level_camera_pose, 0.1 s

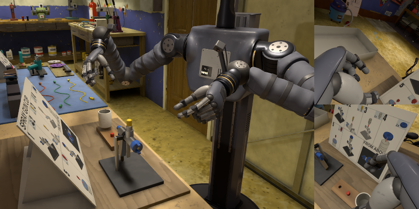R -210 295 1063, 45 81 -39, -68 3 -73, 81, tips 15 -1 125, 24 95 126, 6 95 125, -10 40 66, -21 39 59. L 63 268 674, -90 43 -9, -10 0 99, 23, tips 16 -20 125, 15 -74 126, 6 -43 74, -10 -40 66, -22 -39 59. Base. Camera 1311, 0 35 94, 100 -1 0
R448574516545581461432503427081t500500500i500500500m500500500r500500500l500500500 L516567419410543491490500599023t500500500i500500500m500500500r500500500l500500500 B500500500

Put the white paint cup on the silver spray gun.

R448580514536589474444498417081r500500499l501500500 L516567418410543490489500599023m500500499r500500499
